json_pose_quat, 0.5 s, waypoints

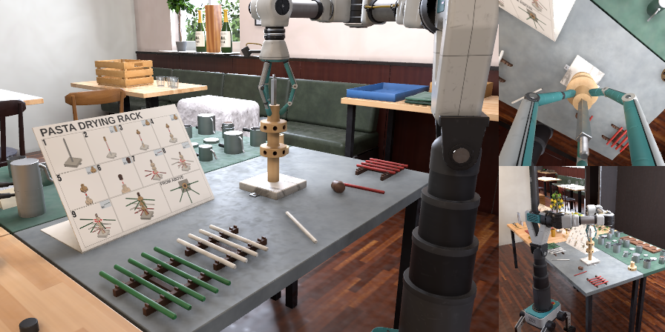R 467 -237 242, 0 0 -100, -38 -93 0, 29, tips 0 -20 199, 19 11 199, -18 11 199. Base. Camera 172 1029 470, 27 -92 -29, -96 -28 -1
{"arm": {"position": [0.467, -0.237, 0.242], "rotation": [0.000, 0.981, -0.192, 0.002], "gripper": 0.029, "thumb": [0.000, -0.020, 0.199], "index": [0.019, 0.011, 0.199], "middle": [-0.018, 0.011, 0.199]}, "base": [0.000, 0.000, 0.000]}

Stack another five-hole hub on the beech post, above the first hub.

{"arm": {"position": [0.468, -0.238, 0.254], "rotation": [0.000, 0.981, -0.192, 0.001], "gripper": 0.036, "thumb": [0.000, -0.023, 0.199], "index": [0.023, 0.013, 0.200], "middle": [-0.020, 0.012, 0.199]}}
